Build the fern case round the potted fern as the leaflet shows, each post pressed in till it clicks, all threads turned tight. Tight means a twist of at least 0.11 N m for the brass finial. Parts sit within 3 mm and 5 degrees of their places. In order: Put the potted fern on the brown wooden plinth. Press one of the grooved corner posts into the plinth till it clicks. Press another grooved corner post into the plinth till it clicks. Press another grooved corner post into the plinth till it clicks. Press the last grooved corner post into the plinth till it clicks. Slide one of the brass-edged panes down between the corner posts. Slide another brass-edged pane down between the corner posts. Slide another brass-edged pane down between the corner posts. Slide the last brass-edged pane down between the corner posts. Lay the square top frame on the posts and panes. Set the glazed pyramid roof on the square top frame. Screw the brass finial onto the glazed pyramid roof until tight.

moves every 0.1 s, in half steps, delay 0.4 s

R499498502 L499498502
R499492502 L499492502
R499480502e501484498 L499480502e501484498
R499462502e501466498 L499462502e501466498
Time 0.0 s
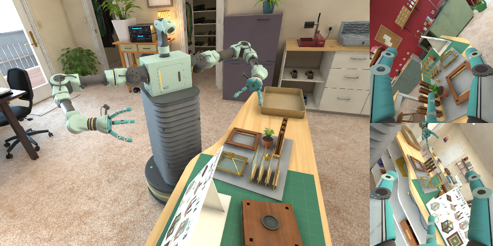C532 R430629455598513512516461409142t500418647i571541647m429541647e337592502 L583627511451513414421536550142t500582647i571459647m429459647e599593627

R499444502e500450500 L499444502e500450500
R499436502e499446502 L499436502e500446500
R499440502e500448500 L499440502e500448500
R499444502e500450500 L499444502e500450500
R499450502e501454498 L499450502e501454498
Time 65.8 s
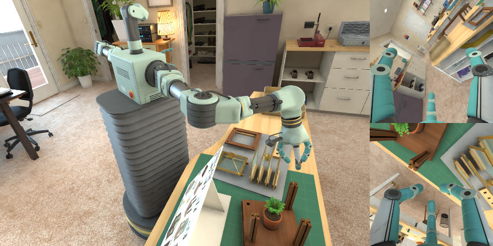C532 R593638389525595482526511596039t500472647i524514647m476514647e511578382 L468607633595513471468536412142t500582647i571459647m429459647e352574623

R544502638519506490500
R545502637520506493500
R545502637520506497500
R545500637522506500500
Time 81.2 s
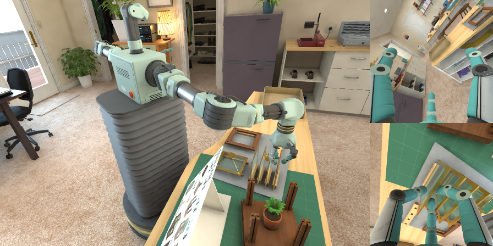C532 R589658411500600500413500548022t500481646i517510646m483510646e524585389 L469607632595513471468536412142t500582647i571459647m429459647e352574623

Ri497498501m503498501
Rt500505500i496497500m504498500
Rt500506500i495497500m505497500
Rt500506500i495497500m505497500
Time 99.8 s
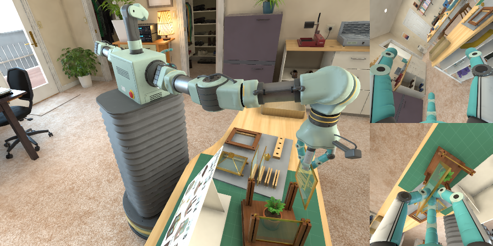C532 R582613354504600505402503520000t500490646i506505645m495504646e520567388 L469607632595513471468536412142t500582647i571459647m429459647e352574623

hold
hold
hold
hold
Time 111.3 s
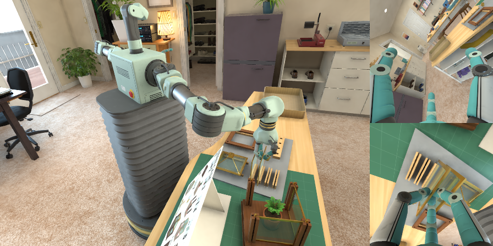C532 R575658418500600500413500548001t500490647i506504647m494504647e515587384 L469607633595513471468536412142t500582647i571459647m429459647e353573624

hold
R498482499
R498460499
R498426499e495490496
R498398499t500514493i485490489m516490489e497484497
R496374499e501478498
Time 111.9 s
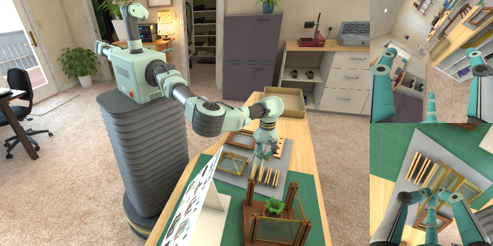C532 R575658418500600500413500548000t500490646i506504646m494504646e515587384 L469607633595513471468536412142t500582647i571459647m429459647e353573623

R497362497e506470500
R492358488e506468500
R485364473501496503500
R472384444502490501500
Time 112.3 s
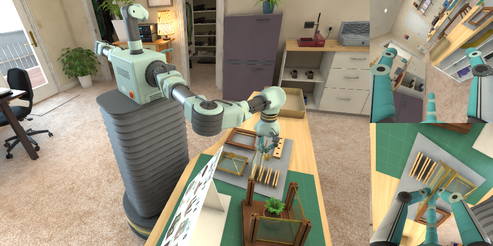C532 R575646418501600500413501548000t500490646i506504646m494504646e514586384 L469607633595513471468536412142t500582647i571459647m429459647e352574623

R458408414503486499500
R447432392503482499500
R441448379503482499500e411468475
R439464374503480499500e410472479
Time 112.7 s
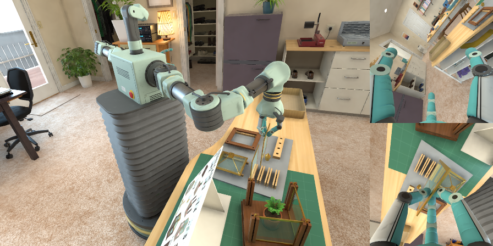C532 R574624416500600500412500547000t500490647i506504646m494504646e514581383 L469607633595513471468536412142t500582647i571459647m429459647e352574623

R437474372501480496500e413478482
R438484370501480496500
R438490370501480496500
R436498369501480498500
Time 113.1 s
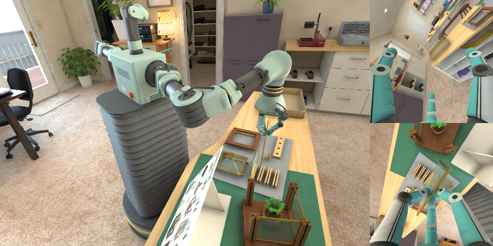C532 R566613398501600502408500539000t500490647i506504646m494504646e503575380 L468607632595513471468536412142t500582647i571459647m429459647e352574623

R439502374501480498500
R447512392501484498500e460496498
R458520418501488498500
R474518450
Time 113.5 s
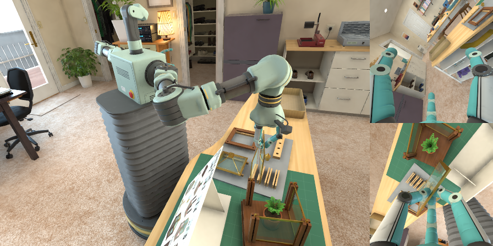C532 R557611377502600504404501528000t500490647i506504646m494504646e489571377 L469607632595513471468536412142t500582647i571459647m429459647e352574623

hold
hold
hold
hold
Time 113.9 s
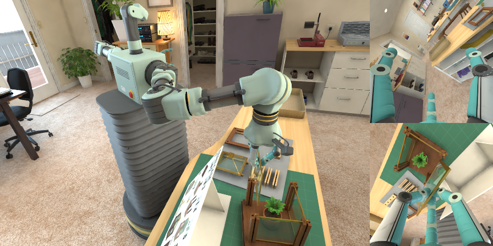C532 R548613360503600505402502520000t500490647i506504646m494504646e482569377 L468607632595513471468536412142t500582647i571459647m429459647e353574623

R497500501
R497504501504500501500
R497508501
R498512499504500501500
R498512499
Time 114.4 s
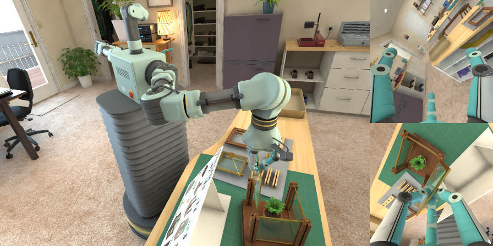C532 R548614359503600505402502519000t500490647i506504646m494504646e481570376 L469607632595513471468536412142t500582647i571459647m429459647e353574623

R498512499502500501500
R498510499
R498510499
R498510499
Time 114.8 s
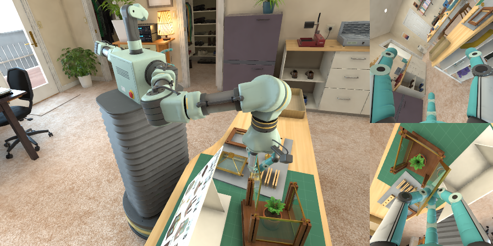C532 R547616359502600506402501519000t500490647i506504646m494504646e481570376 L468607632595513471468536412142t500582647i571459647m429459647e353574623

R497510497
R498506495
R497506497
R498508499498500499500
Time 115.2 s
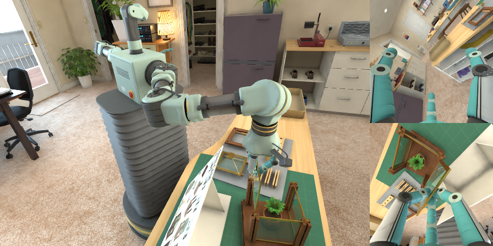C532 R547618359502600507402500519000t500490647i506504646m494504646e481571376 L468607632595513471468536412142t500582647i571459647m429459647e353574623

R499510504496500500500
R499510508494500500500
R500508511493500502500
R500508511493500502500
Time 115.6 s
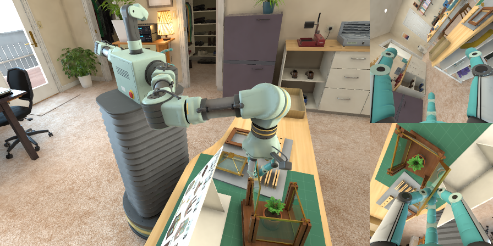C532 R547620358502600507402500519000t500490647i506504646m494504646e481572376 L468607632595513471468536412142t500582647i571459647m429459647e353574623

hold
R500502504
hold
hold
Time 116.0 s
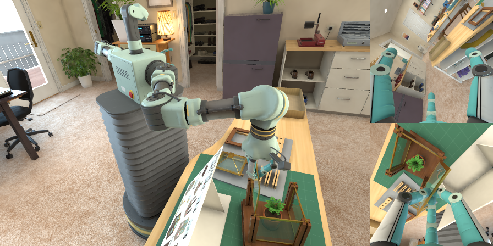C532 R547622359502600504402501519000t500490647i506504646m494504646e480574376 L468607632595513471468536412142t500582647i571459647m429459647e353574623

R498520499t500514492i485491490m515489489
R498542499
R498568499e497548497
R498584499e498562499
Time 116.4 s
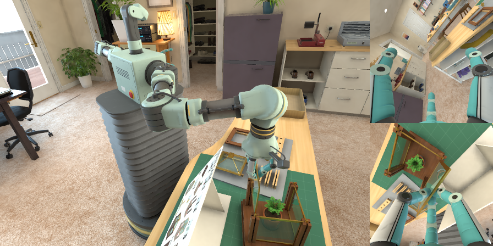C532 R548622360501600502402500519000t500490647i506504646m494504646e480574376 L468607632595513471468536412142t500582647i571459647m429459647e353574623

R498594499
R498596499
R500588500
R500574500
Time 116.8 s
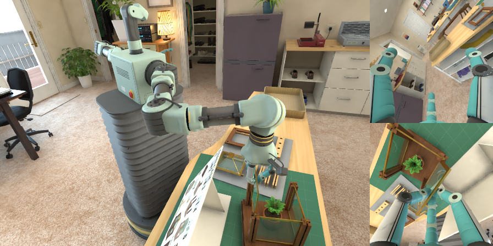C532 R548630360501600502402500519000t500491646i506504646m494504646e480578376 L468607633595513471468536412142t500582647i571459647m429459647e353574623

R500552500
R498534499
hold
R498506499
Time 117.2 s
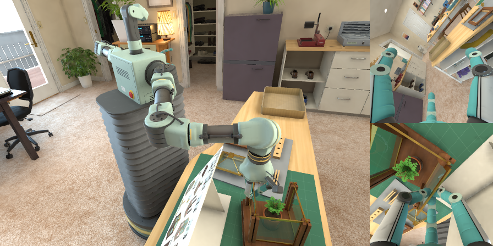C532 R548646360501600502402500519000t500491646i506504646m494504646e479588376 L469607632595513471468536412142t500582647i571459647m429459647e353574623

hold
hold
hold
Rt500507496i492495495m508494495
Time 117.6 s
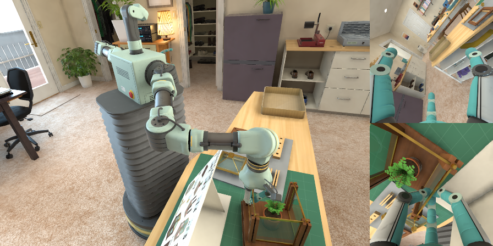C532 R548652360501600502402500519000t500491646i506504646m494504646e480592376 L468607632595513471468536412142t500582647i571459647m429459647e352574623

Rt500500501i499500500m501500500
Rt500499500i501501500m499501500
Rt500498500i502501500m498501500
Rt500497499i503501499m497501499
Rt500492499i507504499m492504499
Rt500490499i509504500m491504500
Rt500494500
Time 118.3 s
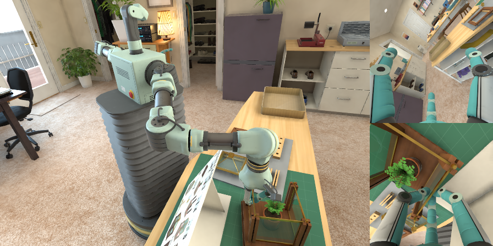C532 R548652360501600502402500519003t500489647i507506647m493506647e480592376 L468607633595513471468536412142t500582647i571459647m429459647e352574623

hold
Rm498501500
Rt500501500
hold
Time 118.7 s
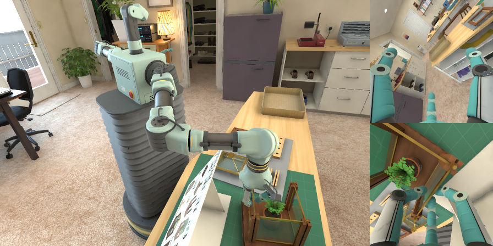C532 R548652360501600502402500519019t500480646i514509646m486509646e480592376 L468607632595513471468536412142t500582647i571459647m429459647e352574623

R499484502e500500500
R500460504
R504438519493504495500
R510424542485508490500
R518430571477512483500e475492499
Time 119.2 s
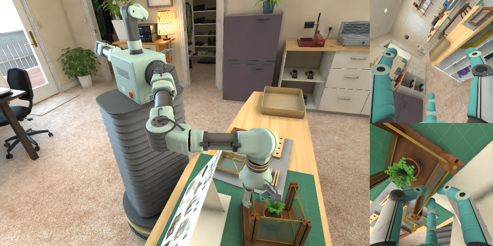C532 R548652360501600502402500519023t500480647i517510647m483510646e480592376 L468607632595513471468536412142t500582647i571459647m429459647e352574623

R527450598471514476500e482516502
R533476615471516470500e490524503
R538494626472518466500e502514501
R537506627483518470500e525500501
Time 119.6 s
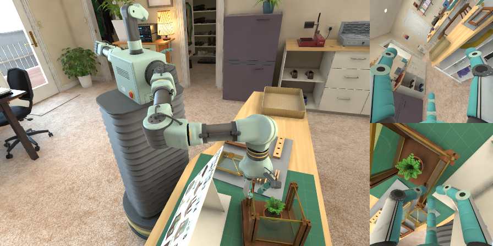C532 R549642364504600497402504521023t500480646i517510647m483510646e478589376 L469607632595513471468536412142t500582647i571459647m429459647e352574623

R538512626502516484500
R539514622519516501500
R539516617529516515500
R542518616531516525500
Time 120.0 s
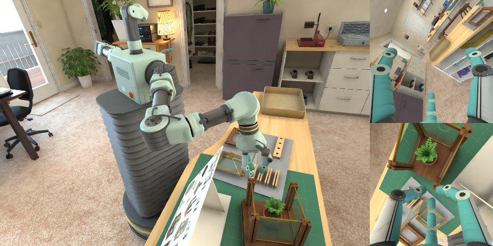C532 R555638381519596480407524528023t500480646i517510647m483510646e476591376 L468607633595513471468536412142t500582647i571459647m429459647e352574623

R543520619532518529500e627510527
R540524609526516527500
R532526591517512522500
R519522563510508514500
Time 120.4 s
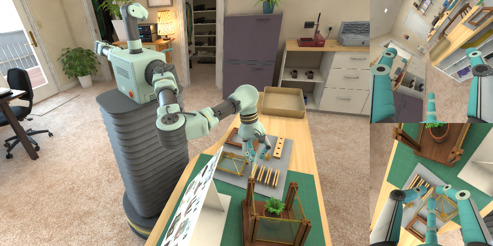C532 R561641402517597486410522538023t500480646i517510647m483510646e487591377 L468607633595513471468536412142t500582647i571459647m429459647e353573624

R509514533
hold
hold
hold
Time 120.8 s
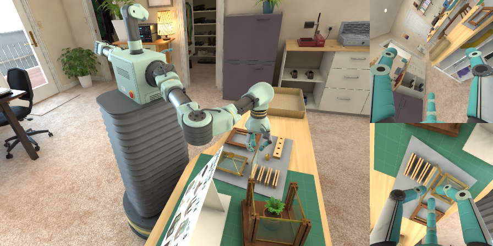C532 R567645419502600498412503547023t500480646i517510647m483510646e506592381 L469607633595513471468536412142t500582647i571459647m429459647e352574623

hold
R500516500
R501532498
R501546498
R499550497e496518500
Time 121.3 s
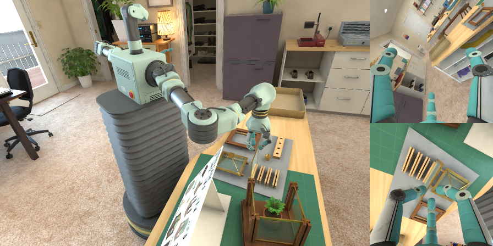C532 R568647422500600499413500549023t500480646i517510647m483510646e510592383 L468607632595513471468536412142t500582647i571459647m429459647e352573623

R498544499
R498534499
hold
hold
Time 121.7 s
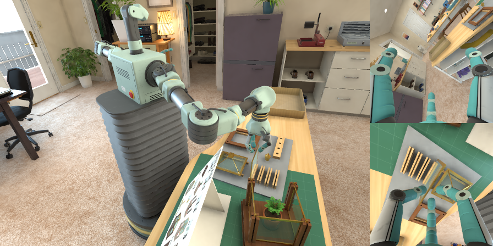C532 R568651422500600499413500549023t500480646i517510647m483510646e510593383 L469607633595513471468536412142t500582647i571459647m429459647e352574623

hold
hold
Rt500504500i497498500m503498500
Rt500505500i496497500m504497500
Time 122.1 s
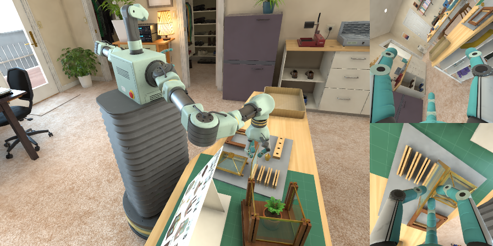C532 R568658422500600499413500548023t500480646i517510647m483510646e510595383 L469607633595513471468536412142t500582647i571459647m429459647e352574623

Rt500505500
Rt500505500i496497500m504497500
Rt500505500i496498500m504498500
Rt500505500i495498500m504498500
Rt500505500i495498500m505498500
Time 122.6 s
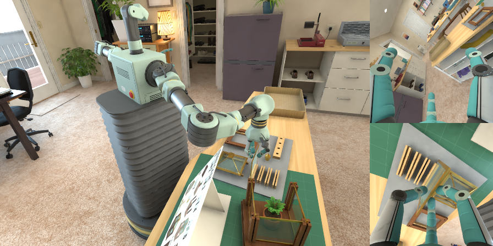C532 R568658422500600499413500549019t500483647i515509647m485509647e510595383 L469607633595513471468536412142t500582647i571459647m429459647e352574623

Rt500500499i495497500m505497500
Rt500499500i495496500m500499500
Rt500502499i498498499m502498499
Rt500508497i493495495m507495495
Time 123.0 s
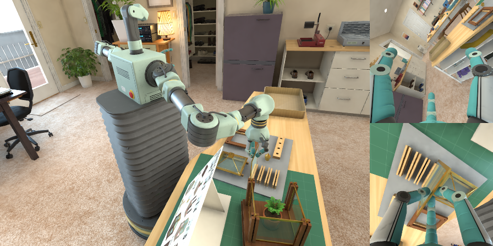C532 R568658422500600499413500549008t500489647i511506647m489506647e510595383 L469607633595513471468536412142t500582647i571459647m429459647e352574623

Rt500513494i488492491m513492492
Rt500515492i484490488m516490489
hold
hold
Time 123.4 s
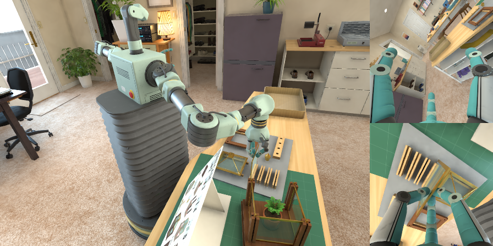C532 R568658422500600499413500549004t500488647i507505648m491505647e510595383 L469607633595513471468536412142t500582647i571459647m429459647e352574623

R498480499i486490490
R499460497
R498428493502504501500
R499404487502508501500e496478494
R498398476501522498500e495482496
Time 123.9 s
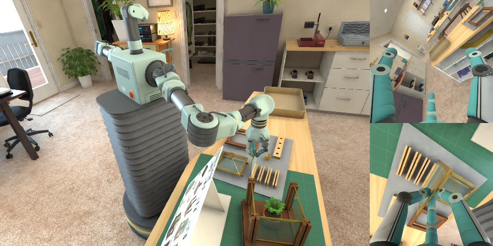C532 R568658422500600499413500549000t500491646i505505646m494505646e510595383 L469607633595513471468536412142t500582647i571459647m429459647e352574623

R498406465501534498500
R497418456501544498500
R498426450501550498500
R496430447501552498500
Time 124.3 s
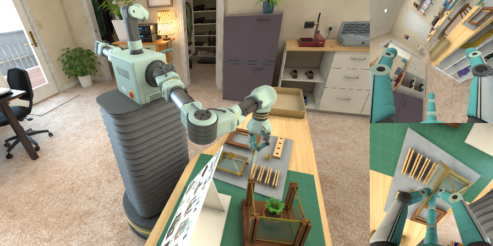C532 R568647421500600500414500551000t500491646i505505646m494505646e510593383 L469607633595513471468536412142t500582647i571459647m429459647e352574623

R497432445499552497500
R496434443500552500500e486464492
R497434441500552500500e482452491
R497434441501550498500e479444492 Le502500501
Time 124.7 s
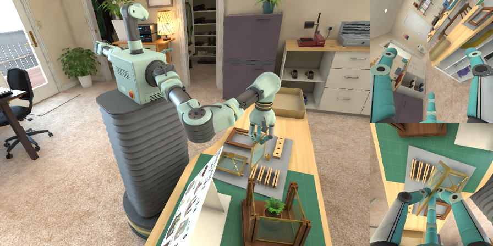C532 R568633414502600500429501570000t500491646i505505646m494505646e507590381 L469607633595513471468536412142t500582647i571459647m429459647e352573623

R497436439501550498500e479444494
R497442435501550498500e481452495
R496448430501552498500i487490491e478456496
R497460424501552498500e478472496
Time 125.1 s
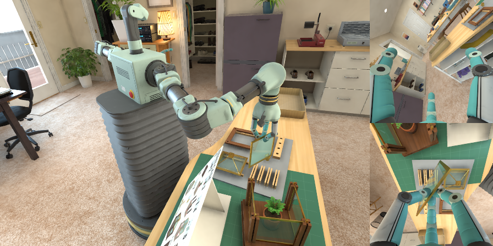C532 R568623405502600500453501588000t500491646i505505646m494505646e505585380 L469607633595513471468536412142t500582647i571459647m429459647e352573623

R496472419501552496500e486482497
R497484418501550496500
R497496418501548498500
R496510426501540498500e488494498
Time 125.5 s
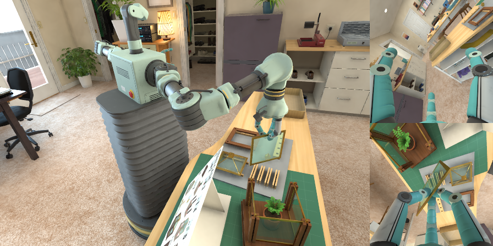C532 R568614394503600500480501598000t500491646i506505646m494505646e501576379 L469607633595513471468536412142t500582647i571459647m429459647e353573623

R497518439499530497500e488498498
R498516461499518497500
hold
R497500492
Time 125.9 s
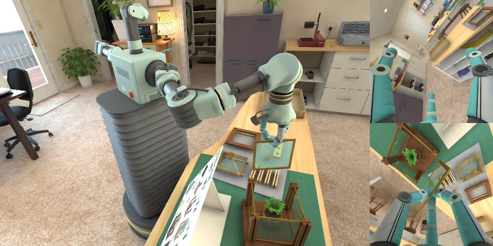C532 R568612381505600500508500600000t500491646i506505646m494505646e499574379 L469607632595513471468536412142t500582647i571459647m429459647e353573623

hold
hold
hold
R497500501t500515492i488490491m514491491
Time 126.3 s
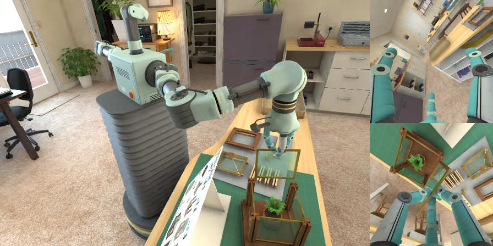C532 R568614374505600499519500598000t500491646i506505646m494505646e497574378 L469607632595513471468536412142t500582647i571459647m429459647e353574623

R497504503499500502500
R497508503
R497510501
R497512501
R498512499
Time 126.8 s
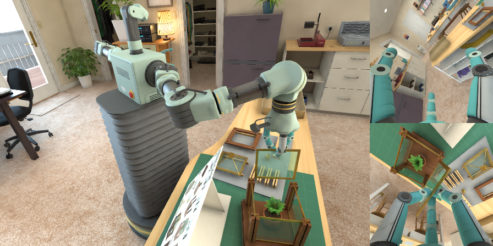C532 R568614374506600499519500598000t500491646i506505646m494505646e497574378 L469607632595513471468536412142t500582647i571459647m429459647e353573623

R496510499
R496510499
R494510500
R493508502
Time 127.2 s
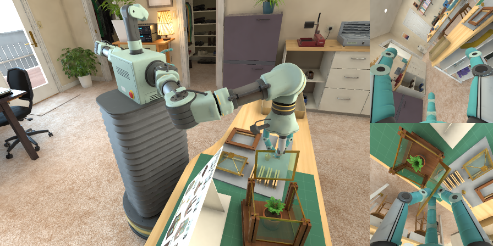C532 R568616375505600499519500598000t500491646i506505646m494505646e497575378 L469607633595513471468536412142t500582647i571459647m429459647e353573623

R494506500
R496506500499498502500
R500508500501500503500
R504510500502500505500
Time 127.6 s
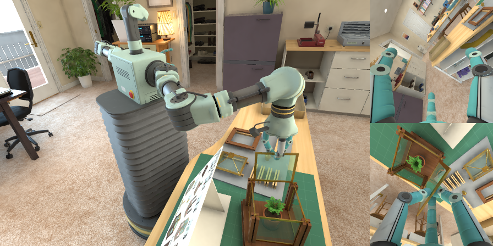C532 R568618375505600499519500598000t500491646i506505646m494505646e497576378 L469607633595513471468536412142t500582647i571459647m429459647e353573623

R507510498502500507500
R508510497502500507500
R505508498500500506500
R503504497
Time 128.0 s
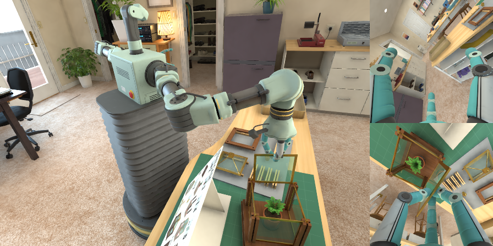C532 R567620375504600499518501598000t500491646i506505646m494505646e497577378 L469607632595513471468536412142t500582647i571459647m429459647e353573623

hold
hold
hold
R498518499
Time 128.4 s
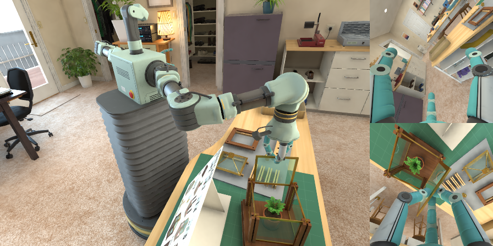C532 R569622375500600500518500598000t500491646i506505646m494505646e500576379 L469607632595513471468536412142t500582647i571459647m429459647e353574623

R498540499
R498566499e496542499 Le498500499
R498584499
R498594499
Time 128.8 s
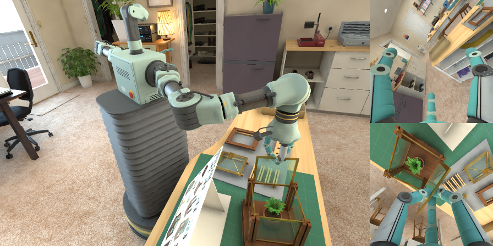C532 R569623374499600499519501598000t500491646i506505646m494505646e500576379 L469607632595513471468536412142t500582647i571459647m429459647e353573623

R497596501t501515491i489489492m513490491
R497586501
R497572501
R498552499e497532503
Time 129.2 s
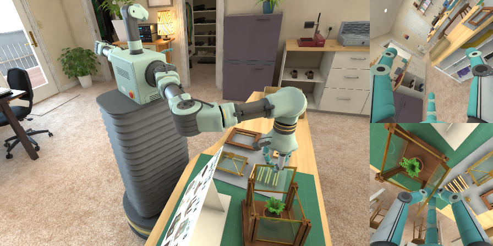C532 R569634374499600499519501598000t500491646i506505646m494505646e500581379 L469607633595513471468536412142t500582647i571459647m429459647e353574623

R498534499
hold
R498506499
hold
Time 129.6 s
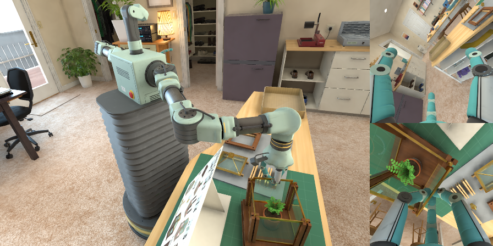C532 R569648374499600499519501598000t500491646i506505646m494505646e499588379 L469607632595513471468536412142t500582647i571459647m429459647e353574623

hold
hold
Rt501508496i494494496m507495496
Rt500501500i499500500m501500500
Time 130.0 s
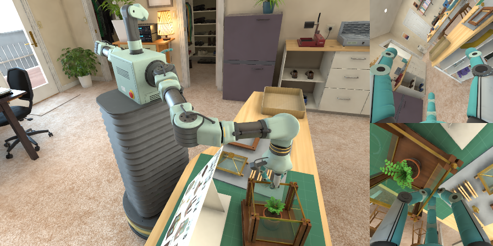C532 R569652374499600499519501598000t500491646i506505646m494505646e499591379 L469607633595513471468536412142t500582647i571459647m429459647e353573623

Rt500498500i501501500m499501500
Rt500497500i502501500m498501500
Rt500497499i504501499m497501499
Rt500492500i508504500m493503500
Rt500484500i515508500m486507500
Rt500479500i520511500m480511500
Rm483509500
hold
